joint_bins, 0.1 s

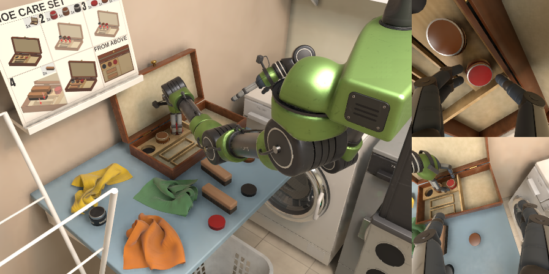R joints 17 8 140 53 -104 103, 528 -241 1102, 64 0 -77, -14 -98 -11, 126, tips 0 -75 146, 12 74 147, -12 74 147. L joints -22 50 47 19 -52 154, 765 -92 936, 10 -9 -99, 73 -67 14, 57, tips 0 36 145, 12 -38 147, -12 -37 147. Torso joints 619. Base. Camera -179 808 1815, 53 -61 -59, -75 -66 -1

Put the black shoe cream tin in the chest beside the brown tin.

128 128 128 128 128 128 255 128 128 128 128 128 128 128 128 128 130 123 141 128 119 129 114 128 128 128 128 128 128 128 128 128 128 128 128 128
